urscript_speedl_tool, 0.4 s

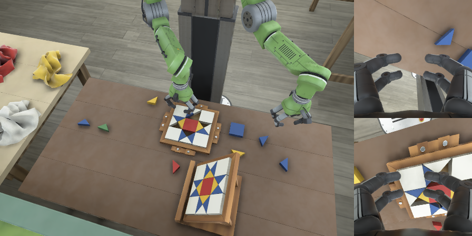R -18 868 612, 0 100 -1, 88 0 -47, 39, tips 19 -28 131, 18 27 131, -18 27 130, -18 -27 130. L 395 835 510, 0 100 0, -99 0 -12, 39, tips 18 27 131, 18 -28 131, -18 -28 130, -18 28 131. Base. Camera 914, -4 84 54, 100 4 0

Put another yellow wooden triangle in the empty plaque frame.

speedl(in_tool([-0.014, -0.186, -0.017, 0.02, 0.00, 0.67]), a=5) # right
rq_move(173) # right
set_thumb([-0.002, 0.000, -0.003]) # right
set_index([0.000, 0.000, 0.000]) # right
set_middle([0.000, 0.000, 0.000]) # right
set_ring([0.000, 0.000, 0.000]) # right
speedl(in_tool([0.000, 0.001, 0.000, 0.00, 0.00, 0.00]), a=5) # left
rq_move(175) # left
set_thumb([0.000, 0.000, 0.000]) # left
set_index([0.000, 0.000, 0.000]) # left
set_middle([0.000, 0.000, 0.000]) # left
set_ring([0.000, 0.000, 0.000]) # left
set_base([0.000, 0.000, 0.000])
